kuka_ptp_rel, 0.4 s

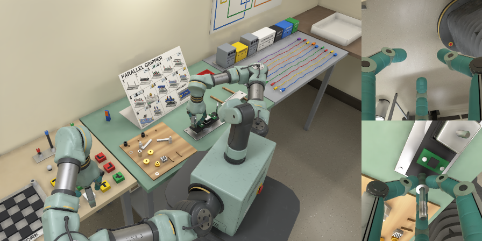R joints 102 74 -104 126 -122 105 35, 366 -361 74, 0 -1 -100, -96 28 0, 12, tips 0 -14 146, 12 8 146, -12 7 146. L joints 140 61 -108 116 -105 131 -83, 353 321 298, 0 0 -100, 0 -100 0, 50, tips 0 33 147, 29 -16 147, -29 -17 146. Torso joints 282. Base. Camera -174 647 1130, 39 -63 -67, -84 -55 3

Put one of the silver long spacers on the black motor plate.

R: PTP_REL {A1 -0.96, A2 0.07, A3 -0.22, A4 -0.03, A5 -0.41, A6 -1.04, A7 0.45}
R: GRIP(0.2)
L: GRIP(50.5)
